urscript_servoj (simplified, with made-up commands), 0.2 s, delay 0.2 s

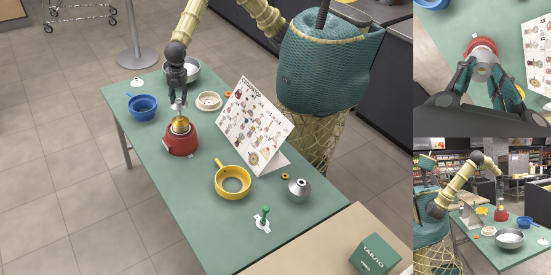R joints 140 12 34 89 -33 -64 -13, 791 -54 288, 0 0 -100, -77 64 0, 36. Torso joints 541. Base. Camera 1262 998 1192, -36 -61 -71, -86 50 0
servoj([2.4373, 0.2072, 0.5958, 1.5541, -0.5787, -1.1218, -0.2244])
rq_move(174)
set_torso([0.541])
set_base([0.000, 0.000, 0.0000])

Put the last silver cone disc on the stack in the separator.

servoj([2.4123, 0.1928, 0.5982, 1.5519, -0.5851, -1.0914, -0.2110])
rq_move(193)
set_base([0.000, 0.000, -0.0001])
